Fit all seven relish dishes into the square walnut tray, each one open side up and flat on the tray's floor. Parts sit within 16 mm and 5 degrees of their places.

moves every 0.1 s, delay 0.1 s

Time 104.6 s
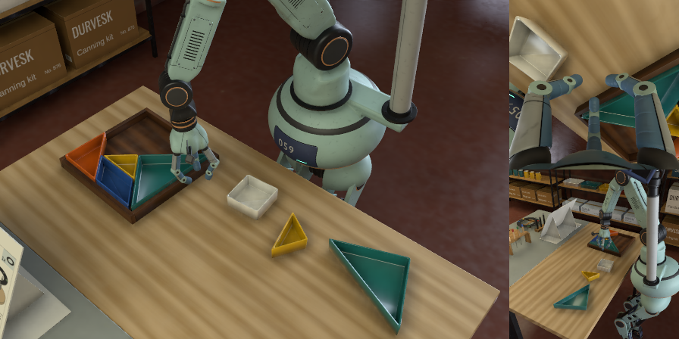C545 R464766512515599494406516530040t500471646i524514647m476514647e492627536

R548500471500460496500
R548500471500461496500
R548500471500461497500
R548500472501461497500
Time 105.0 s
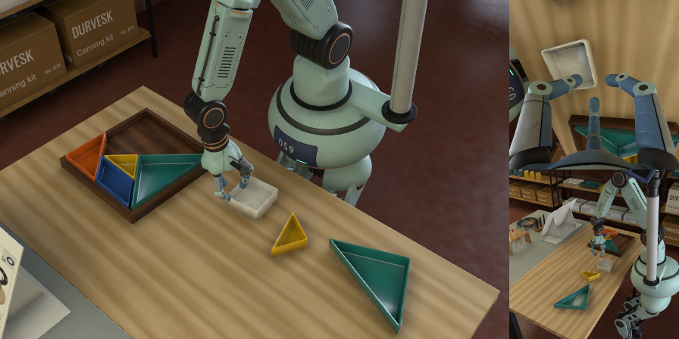C545 R485766500519598505406520472040t500471646i524514647m476514647e500627528

R548500471502460497500
R548500471502460497500
R548500472502461497500
R548501472502461498500
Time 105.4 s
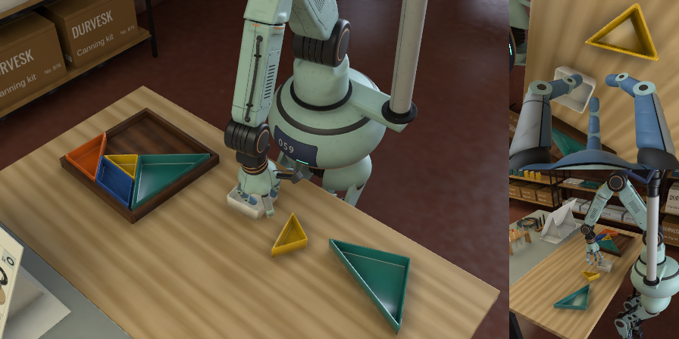C545 R509766486514597521445525420040t500471646i524514647m476514647e513629515

R548500471502462498500
R549500472502462498500
R549500472502462499500
R550500471502461500500
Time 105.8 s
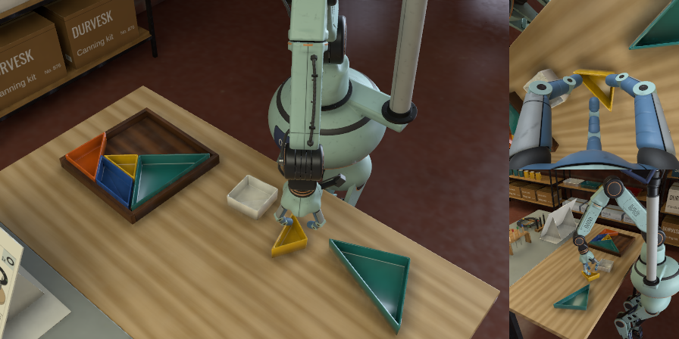C545 R527766476503596528491529405040t500471646i524514647m476514647e523632508

R550500472502463500500
R551500472502463500500
R552500471502463500500
R551500471502465501500
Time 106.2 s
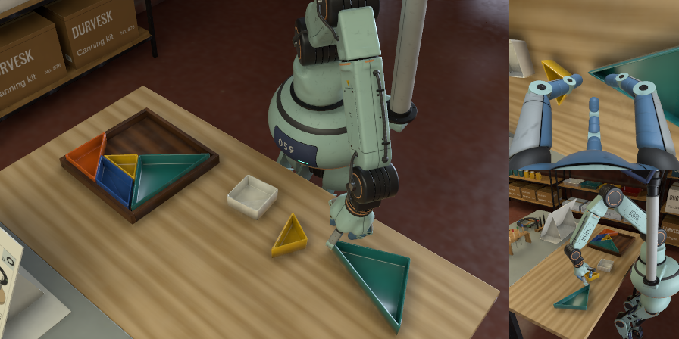C545 R548766463485595528544532416040t500471646i524514647m476514647e540638500

R552500471501466501500
R552501471501467501500
R551502472501469502500
R549504473500472502500
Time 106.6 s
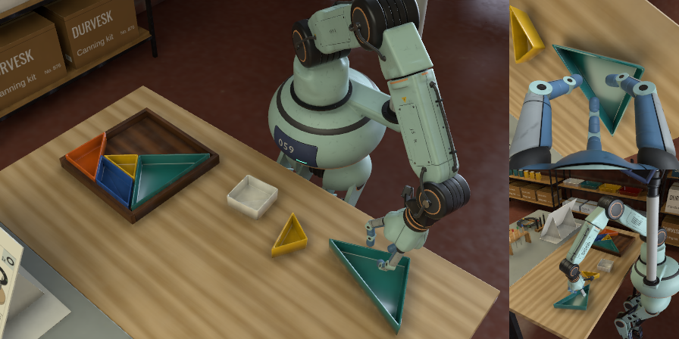C545 R571766450470593520578536449040t500471646i524514647m476514647e557646495

R537507479500480501500
R523508487500487500500
R510505494
hold
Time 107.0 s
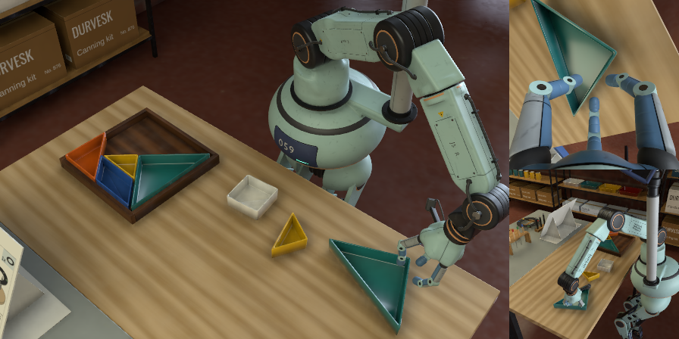C545 R585769442464593512589537472040t500471646i524514647m476514647e569655493

hold
hold
R499508497500499500500t500504500i496497500m504497500
R498516495
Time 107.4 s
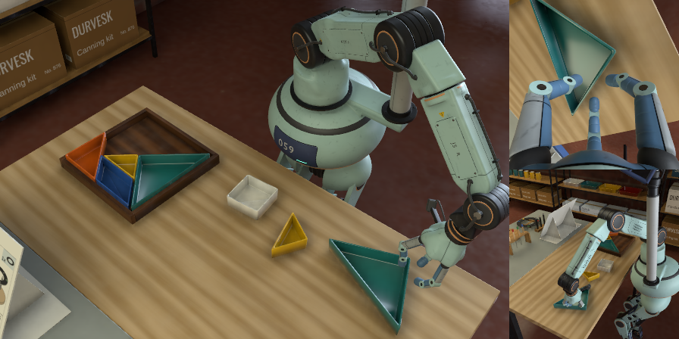C545 R585769442465593511589537472040t500472646i524514647m476514647e570656493

R497522496t500504500
R498523499t500504500i496498500m504498500
R499520500t500504500i496498500m504498500
R499515500499500501500t500504500i496498500m504498500
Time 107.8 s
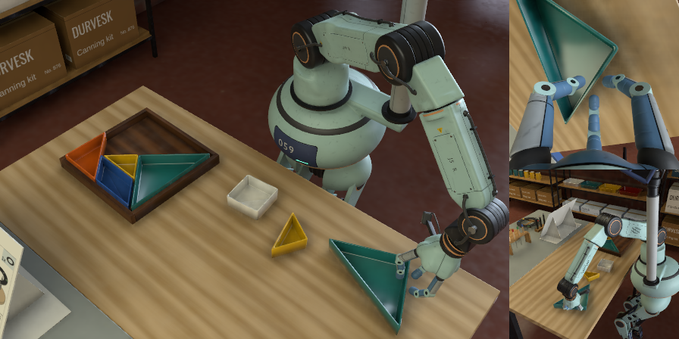C545 R584778441464593511589537473029t500477646i519511647m480511647e571661490

R499508500t500504500i496498500m504498500
Rt500504500i496498500m504498500
R499500501t500504500i496498500m504498500
Rt500504500i496497500m505497500
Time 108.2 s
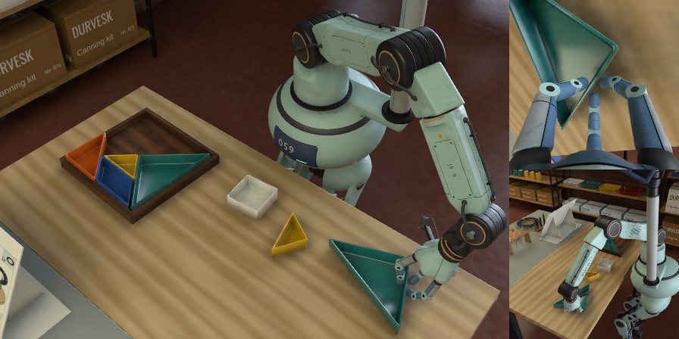C545 R583781441464593511588538473019t500482646i515509647m485509647e571664489

R499501500t500504500i496497500m505497500
R499501500t500504501i495497500m505497500
Rt500504501i495498500m505497500
Rt500499500i495497500m505497500
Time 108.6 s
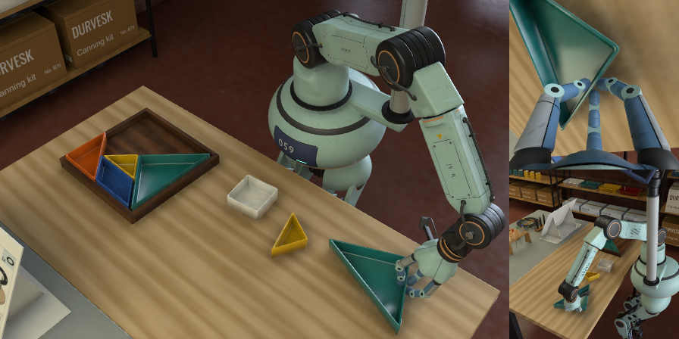C545 R583782441464593511589538473010t500486647i511507647m490507647e571664489

Rt500499499i494496499m506496499
Rt500501499i496496499m504496499
Rt500513495i488492492m512492492
Rt500522489i479487482m522486482
Rt500527484i472483474m529482474
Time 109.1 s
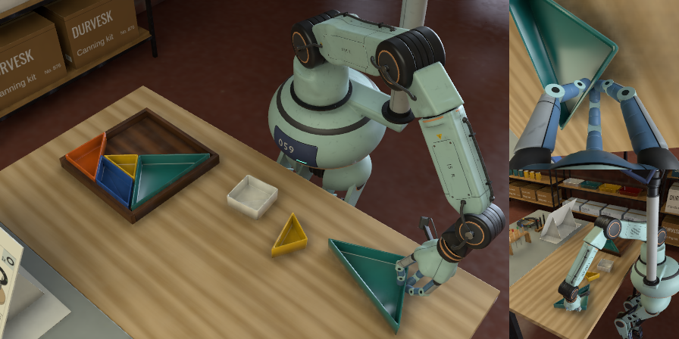C545 R583782441464593511589538473003t500487647i506505647m495505647e571664489

hold
R500498500t500526484
R500488500i474483476
R499475501
R493460503500502500500m527482475
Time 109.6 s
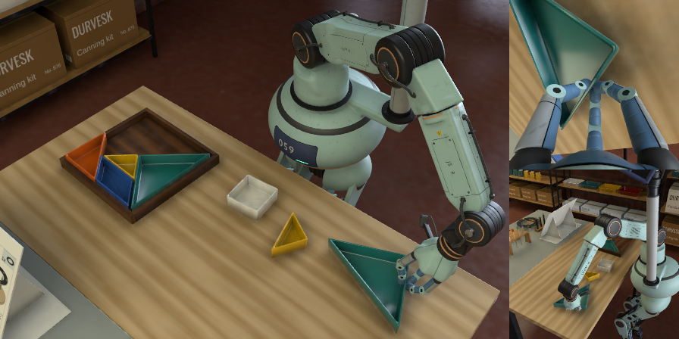C545 R583779441464593510589537473002t500487647i505505646m495505646e570662489

R485450507501505500500
R468459514501511501500
R451475520501516502500
R443489522501519501500
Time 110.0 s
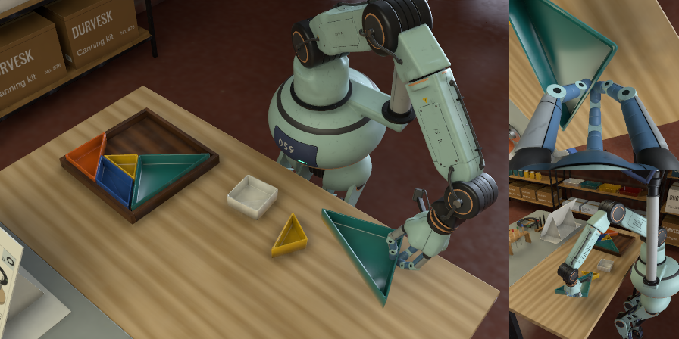C545 R573762446466593514585536463001t500488647i505505646m495505646e563649495

R441496523501522501500
R440499524501523501500
R441499524501523501500
R441499524501524501500
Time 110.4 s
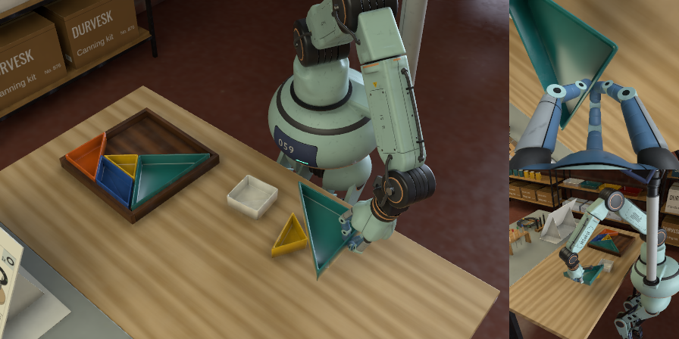C545 R548760456473593524569536438001t500488647i505505646m495505646e547640499

R441499524501525501500
R442499524501526501500
R443499524502526501500
R445499524502525501500
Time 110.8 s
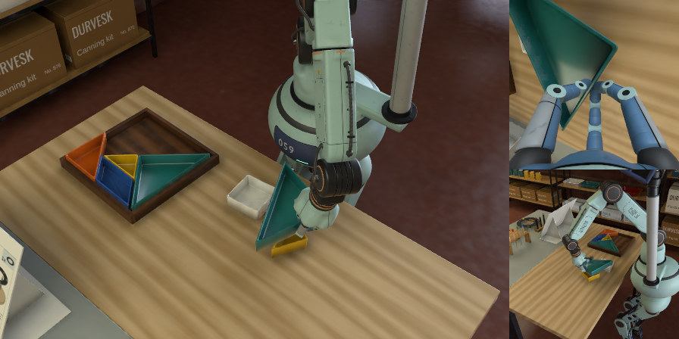C545 R523760467485593532541536416001t500488647i505505646m495505646e531635503

R444499526501526502500
R446498529501526501500
R447498530501527501500
R447499532502527501500
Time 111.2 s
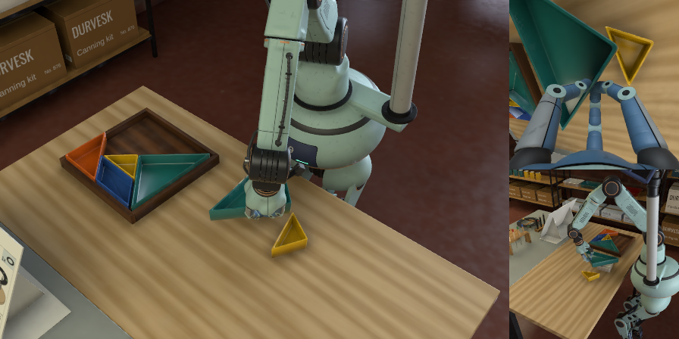C545 R499760479498593536506536407001t500488647i505505646m495505646e516633508

R449499533502526500500
R450499535501527500500
R452499537501526501500
R452499539501526501500
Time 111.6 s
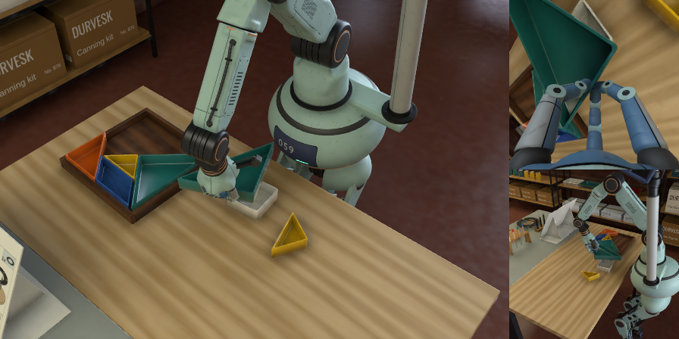C545 R477760493513593534469537412001t500488647i505505646m495505646e502633516

R453499541502526500500
R455499542502526500500
R456499544501526500500
R458498546501525500500
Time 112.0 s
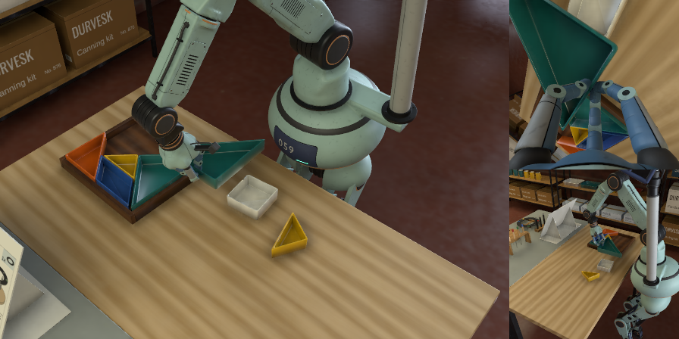C545 R458760511525593527437537432001t500488647i505505646m495505646e489635526

R459498547501524500500
R459499548501523500500
R460499548501523500500
R459499548501522500500
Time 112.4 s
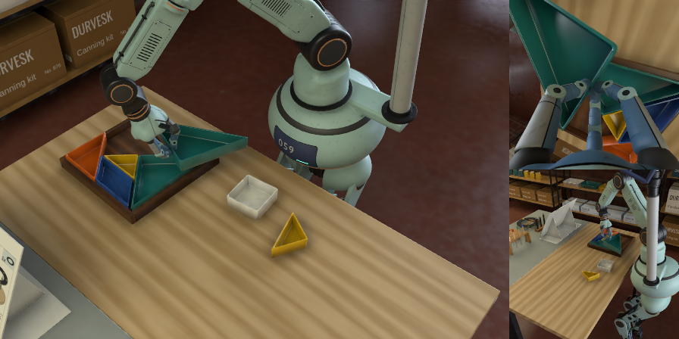C545 R440760532533593516417537459001t500488647i505505646m495505646e478637538

R459500549501521499500
R460504549501520499500
R464508545501518499500
R474512532501512500500
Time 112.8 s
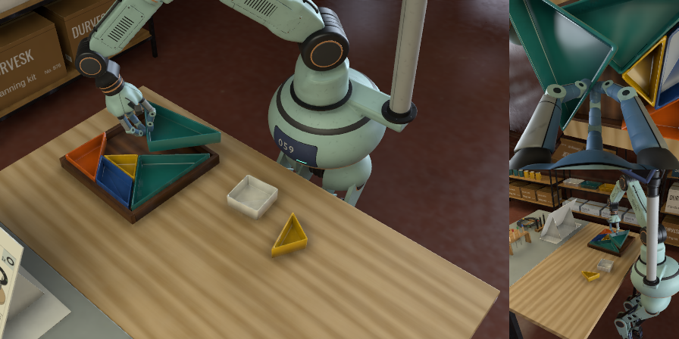C545 R423762553537593505408538487001t500488647i505505646m495505646e467644551

R485514518501506500500
R493510507
hold
hold
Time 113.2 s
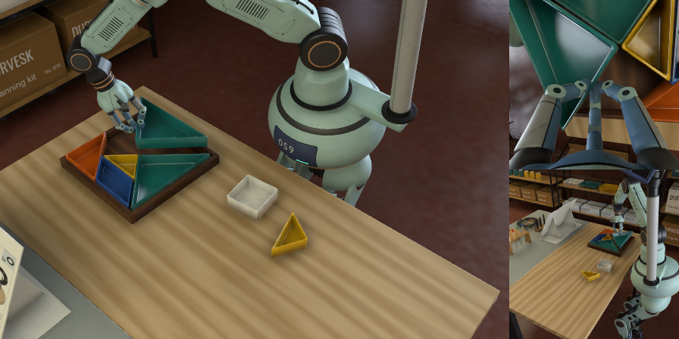C545 R417767560537593502407537496001t500488647i505505646m495505646e460651558

R501498499500500499500
hold
R501499500
R502502502501502499500
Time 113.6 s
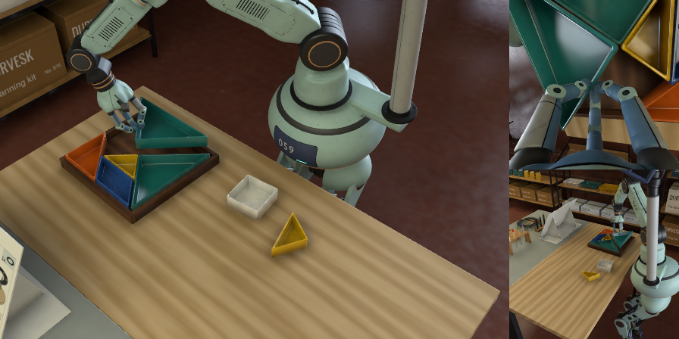C545 R417766560537593502407537496001t500488647i505505646m495505646e460651558

R503504504501503499500
R503502503
hold
hold
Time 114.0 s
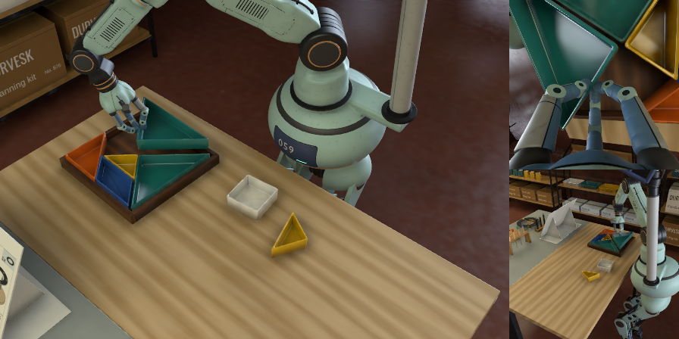C545 R418768561537593502407537498001t500488647i505505646m495505646e460651558

R500499500
hold
R500502500
R499504500500500500500
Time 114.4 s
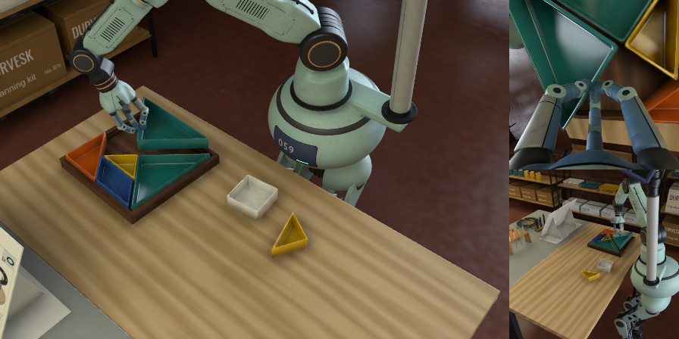C545 R418768561537593502407537498001t500488647i505505646m495505646e460651558

R499507500
R500509500
R501512500
R501515500
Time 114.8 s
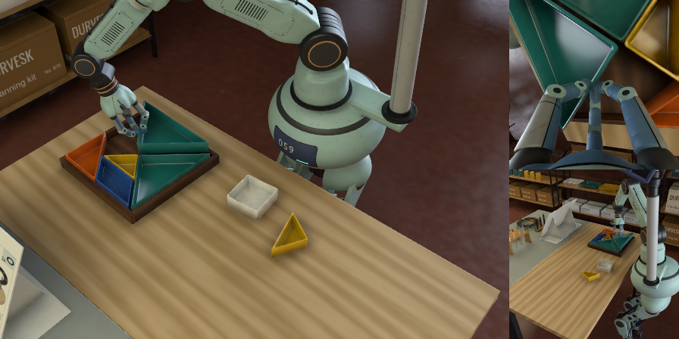C545 R418772561537593502407537498001t500488647i505505646m495505646e459653558

R503515500
R505514499
R505510499
R503507500
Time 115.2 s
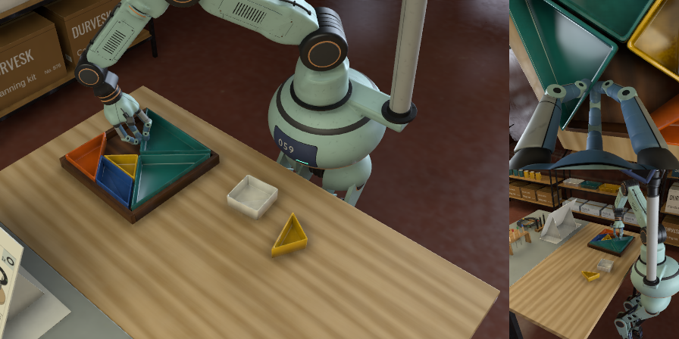C545 R420779560537593502407537498001t500488647i505505646m495505646e457657558

R501503500
hold
hold
R500501500500500500500t500522486i477485480m523485479
Rt500508493i493494492m507494491
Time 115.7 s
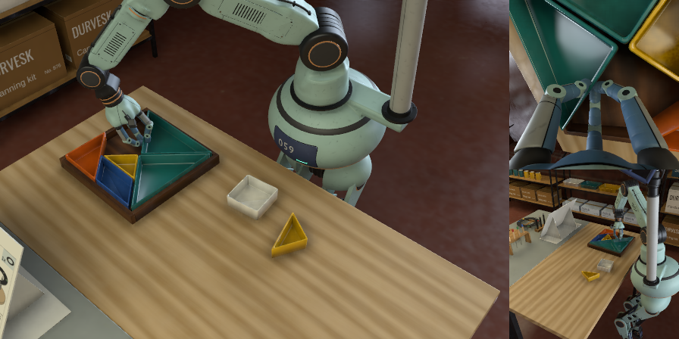C545 R420780560537593502407537498001t500487647i505504645m495505646e457657558

R500500500t500491499i512506500m488505499
Rt500485500i519510502m481510501
R499498500t500483501
R499497500t500490501
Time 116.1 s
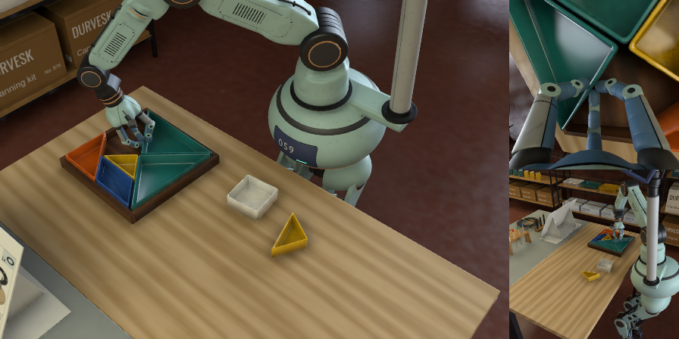C545 R420780560536593502407536498016t500480646i512508645m488507644e457657558

R500490500t500497500
R504482498500499500500t500501500i502501500
R514473489500496501500m499500500
R526470478500492502500
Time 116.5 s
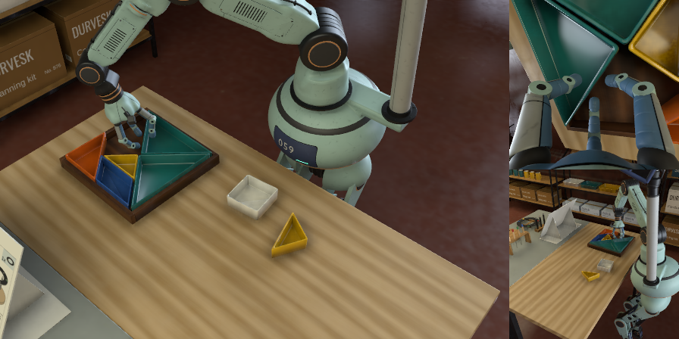C545 R420775560536593502407536498040t500471647i524514647m476514646e459654557

R537479467500488503500
R545490460499484503500
R547497458499482504500
R548500458499481504500
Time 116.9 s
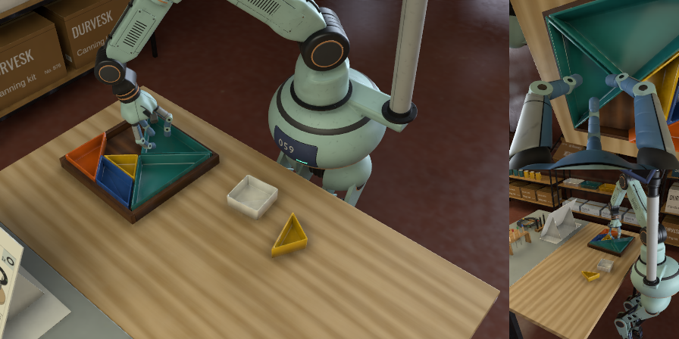C545 R437766545530595508408531478040t500472647i524514647m476514646e475637546

R547500459498480504500
R547500459497480504500
R548500458497480504500
R548500459497480503500
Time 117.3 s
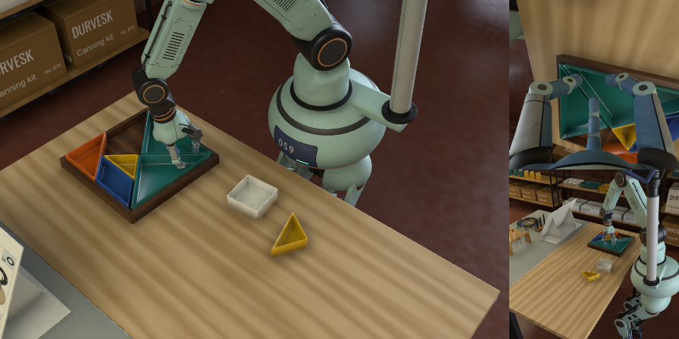C545 R455766529521597513415525454040t500472647i524514647m476514646e485631538

R547500459496480503500
R546500459496481502500
R546502460496483502500
R542504463497485502500
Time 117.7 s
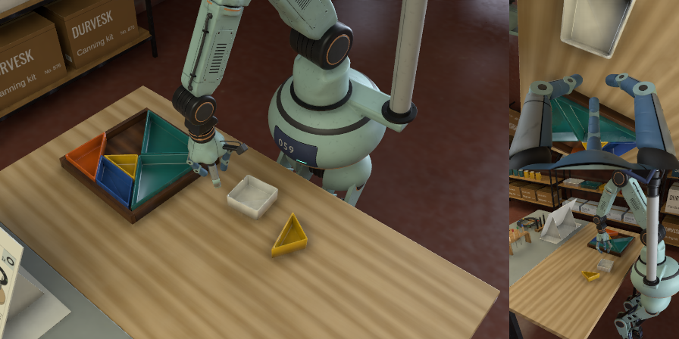C545 R475766511512598514431518430040t500472647i524514647m476514646e498627529

R531508473497490501500
R520510482498494500500
R508507492
R502502497
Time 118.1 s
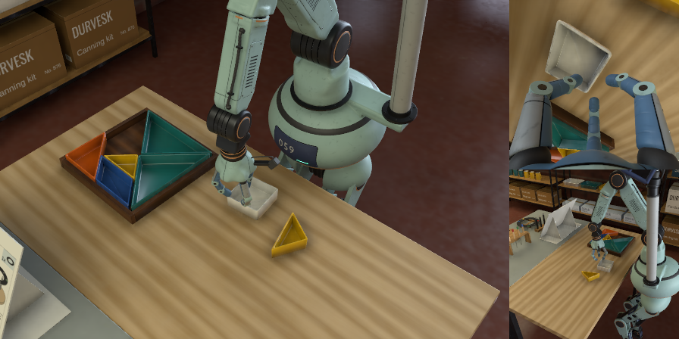C545 R489769499507599512444514419041t500472647i524514647m476514646e505628522

hold
hold
R498506499500500499500t500505500i495497500m504498500
R497513499
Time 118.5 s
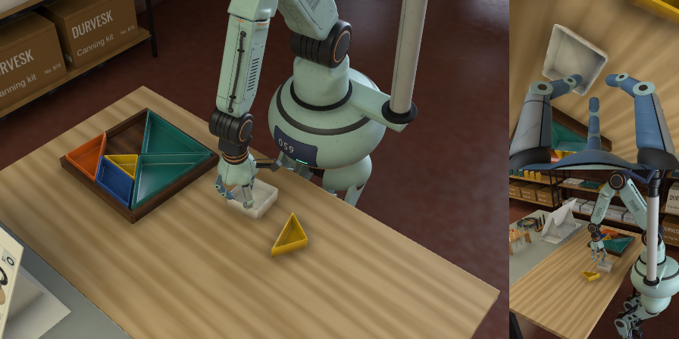C545 R490770498507599512444514418041t500472647i524514647m476514646e505628522

R498517499t500505500i495497500m504498500
R499518499t500505500i495497500m504497500
R500516500t500505500i495497500m504497500
R500512501t500505500i495497500m504497500
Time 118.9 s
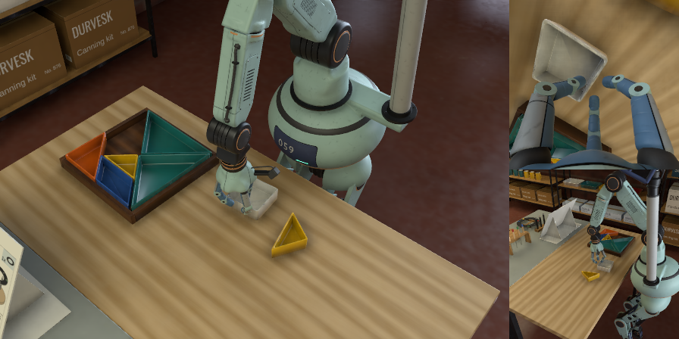C545 R489776498508599512444515418029t500478647i519511647m480512647e501633517

R501506501t500505500i495497500m504498500
R501503501t500505500i495497500m504498500
R501501501t500505500i495497500m504498500
Rt500505500i495497500m504498500
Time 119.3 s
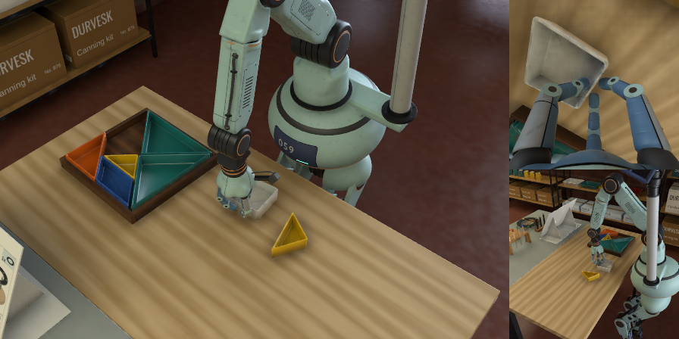C545 R489780498508599512444514418017t500484647i513508647m484509647e500635515

R500500501t500505500i495496499m505498500
R500500501t500500499i495496500m505498500
Ri495496500m505497500
Ri499499499m505497500
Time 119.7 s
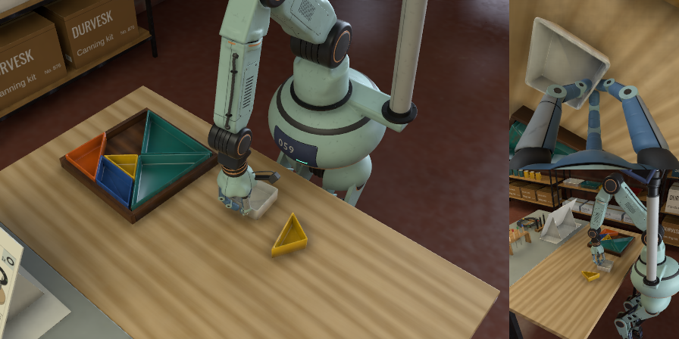C545 R489780499508599512444514418008t500488647i509506648m489507647e500635515

Rm505497500
Ri498498498m503498499
Rt500509496i485491492m511493492
Rt500517491i475485483m521487483
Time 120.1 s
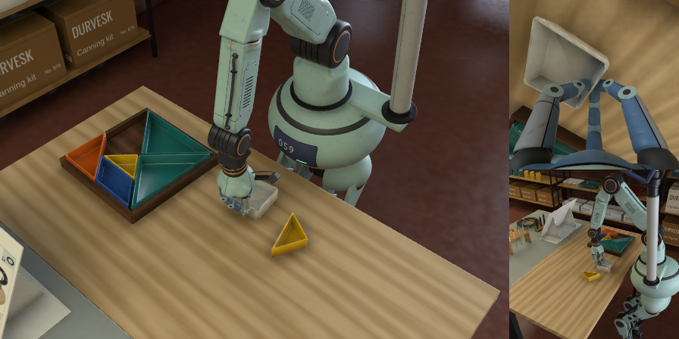C545 R489780499508599512444514418005t500486646i507505647m493504647e500635515

Rt500523486i469482474m528484475
hold
R500498500t500523486
R500489500
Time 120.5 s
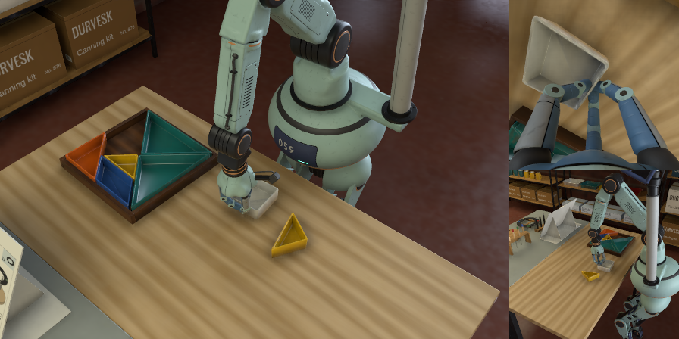C545 R489780499508599512444514418000t500487646i504503646m494503646e500635515

R500477501
R496463505500503499500
R489454510500507499500
R476463520500516500500
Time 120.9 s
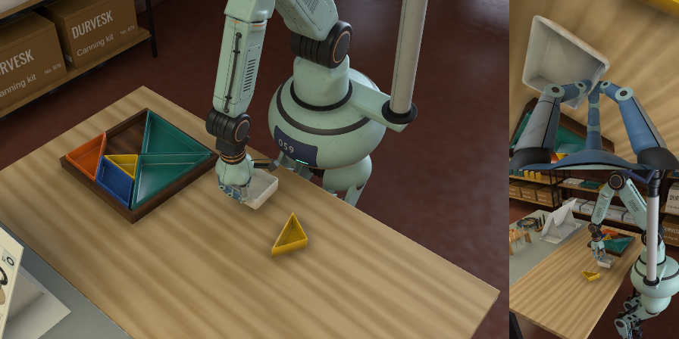C545 R488768500509599511442514420000t500488646i504503646m494503646e503629522

R466479529501525500500
R461491532501530499500
R461497532501531499500
R463500532501532500500
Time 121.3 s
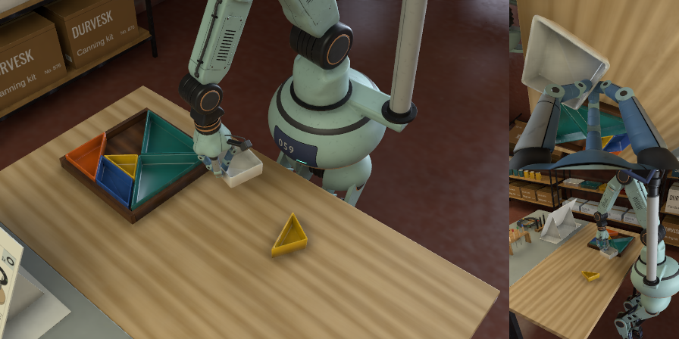C545 R474760512513599507416514447000t500488646i504503646m494503646e503622534

R464500530501532500500
R465500530501533500500
R466499529501533500500
R466499528500533500500
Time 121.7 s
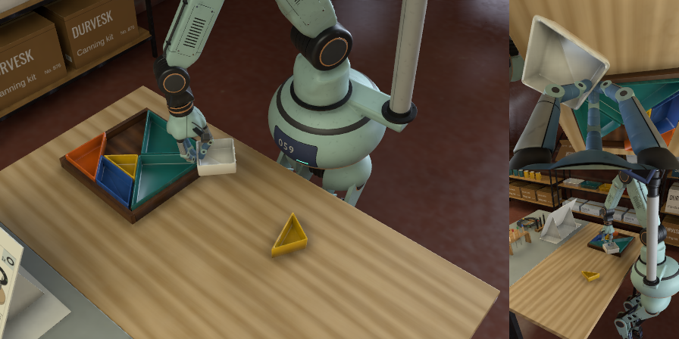C545 R458760525515599500401515493000t500488646i504503646m494503646e494624541

R467500528500532500500
R466500528501533500500
R467499528501533500500
R467499528501533500500
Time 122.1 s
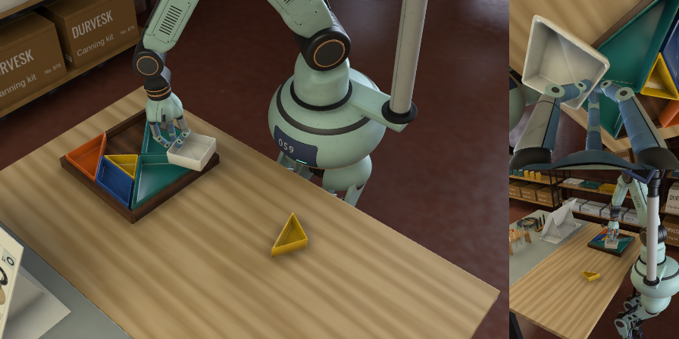C545 R442760539513599493413515546000t500488646i504503646m494503646e485627549

R466500529500533500500
R466499529500532501500
R466499530500532500500
R464500531500532500500
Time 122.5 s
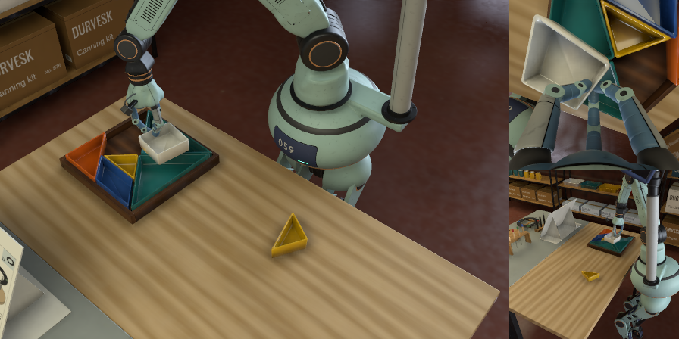C545 R429760550508599488440515579000t500488646i504503646m494503646e480630555

R462501531500531500500
R463504531500529500500
R466508530501526500500
R474512522501519501500
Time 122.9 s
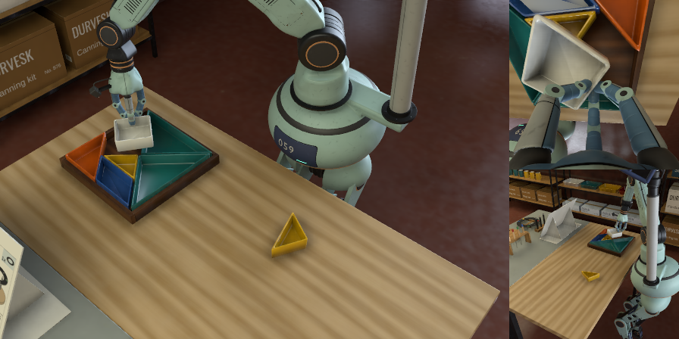C545 R413762563503599486481515597000t500488646i504503646m494503646e473636562

R484514513500510501500
R493510505500504501500
R498503501
hold
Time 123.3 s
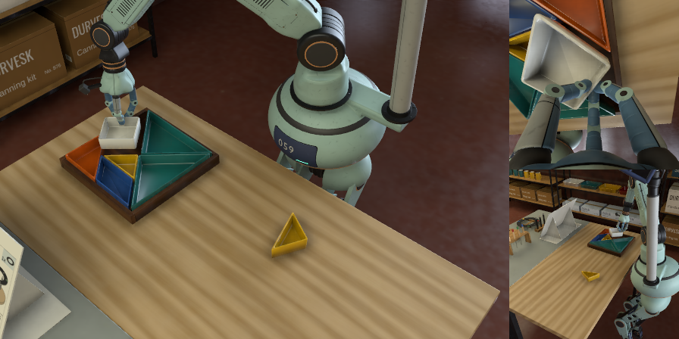C545 R406767568500599486496514599000t500488646i504503646m494503646e467642566

hold
R501501501501498501500
R501504502502496501500
R500508501501497501500
